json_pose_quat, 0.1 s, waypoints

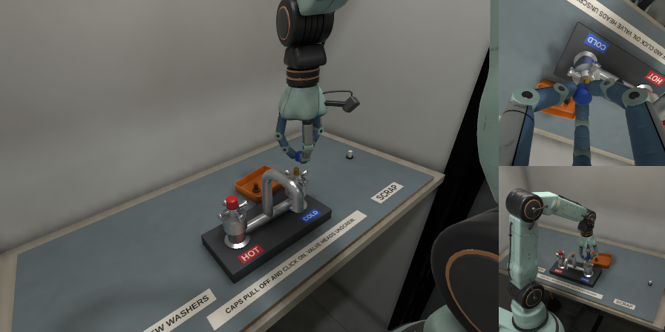R 350 -108 182, 0 -1 -100, 1 100 -1, 16, tips 0 -15 145, 14 8 145, -14 8 145. Base. Camera -1 254 456, 72 -47 -51, -58 -81 -8
{"arm": {"position": [0.350, -0.108, 0.182], "rotation": [0.000, 0.005, 1.000, -0.004], "gripper": 0.016, "thumb": [0.000, -0.015, 0.145], "index": [0.014, 0.008, 0.145], "middle": [-0.014, 0.008, 0.145]}, "base": [0.000, 0.000, 0.000]}

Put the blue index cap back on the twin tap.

{"arm": {"position": [0.353, -0.098, 0.167], "rotation": [0.002, 0.001, 1.000, -0.001], "gripper": 0.001, "thumb": [0.000, 0.002, 0.136], "index": [-0.008, -0.004, 0.131], "middle": [0.007, -0.004, 0.131]}}
